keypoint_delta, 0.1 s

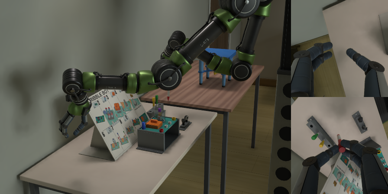R 106 596 2003, 1 100 -1, 57 -1 -82, 2, tips 0 -8 144, 12 11 146, -12 11 146. L -306 626 1432, -38 92 6, 69 24 68, 30, tips 0 24 145, 12 -23 147, -12 -23 146. Base. Camera 1579, -1 32 95, 100 2 0

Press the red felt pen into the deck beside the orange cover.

R516490429504499495499499502t500521489i500483492m500482492 L500500500496499497503501503t500500500i500500500m500501500 B500500500
